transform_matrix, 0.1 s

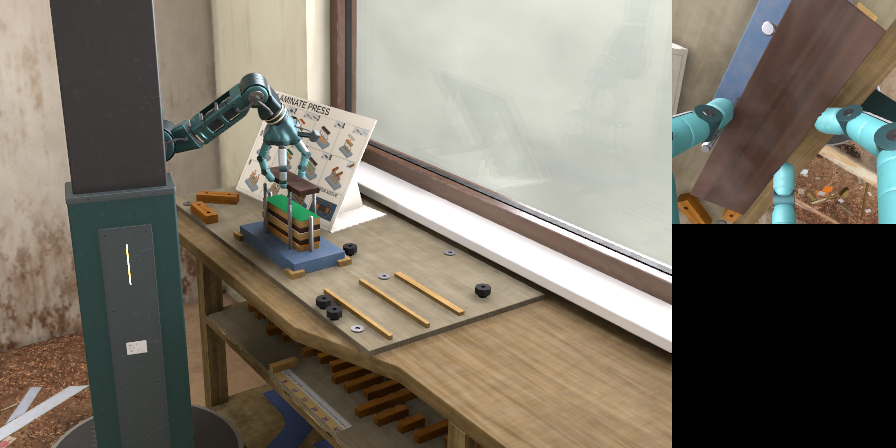R -11 -398 214, 0 0 -100, -30 95 0, 63, tips 0 -51 152, 31 18 151, -28 16 151. Base. Camera -2057 69 926, 89 -26 -37, -28 -96 0
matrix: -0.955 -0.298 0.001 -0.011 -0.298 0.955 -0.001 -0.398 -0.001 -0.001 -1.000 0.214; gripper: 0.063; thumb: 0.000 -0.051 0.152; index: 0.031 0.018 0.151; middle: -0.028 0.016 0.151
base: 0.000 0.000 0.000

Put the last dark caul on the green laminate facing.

matrix: -0.955 -0.298 0.001 -0.010 -0.298 0.955 -0.003 -0.398 0.000 -0.003 -1.000 0.212; gripper: 0.048; thumb: 0.000 -0.038 0.150; index: 0.029 0.009 0.149; middle: -0.024 0.007 0.149
